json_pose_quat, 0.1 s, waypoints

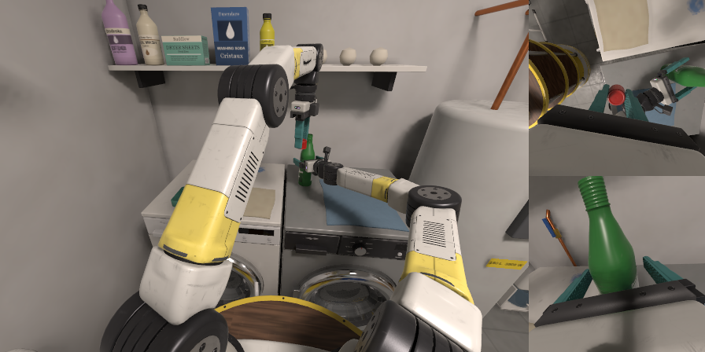R 960 -88 130, 92 33 -20, 33 -94 0, 110. L 683 -36 317, 0 0 -100, 91 -41 0, 34. Camera -43 9 579, 87 10 -48, 11 -99 0
{"right": {"position": [0.960, -0.088, 0.130], "rotation": [0.106, -0.764, -0.131, -0.623], "gripper": 0.110}, "left": {"position": [0.683, -0.036, 0.317], "rotation": [0.002, -0.841, -0.542, 0.000], "gripper": 0.034}}

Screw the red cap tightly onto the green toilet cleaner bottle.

{"right": {"position": [0.965, -0.086, 0.130], "rotation": [0.105, -0.764, -0.130, -0.624]}, "left": {"rotation": [0.000, -0.830, -0.558, -0.003], "gripper": 0.025}}
